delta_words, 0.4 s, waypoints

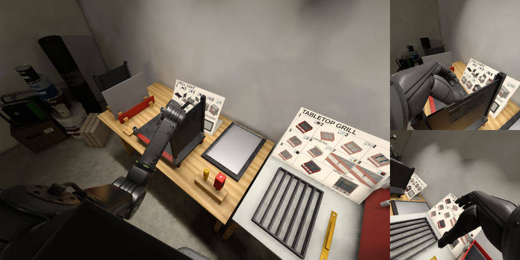R 525 457 71, -16 85 49, 7 -49 87, 81, tips 13 -10 103, 18 89 104, 3 90 105, -11 90 102, -24 88 86. L -65 514 582, 40 76 51, 68 13 -72, 23, tips 13 -21 104, 17 -57 105, 3 -57 105, -10 -57 102, -23 -58 92. Base. Head 24 49. Camera 960, 0 75 66, 100 0 0

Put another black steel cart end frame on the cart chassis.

R right 1 near 1t500500500i500500500m500500500r500500500l500500500 L right 1 open 1t500500500i500499500m500500500r500500500l500501500 B501505499 E500500
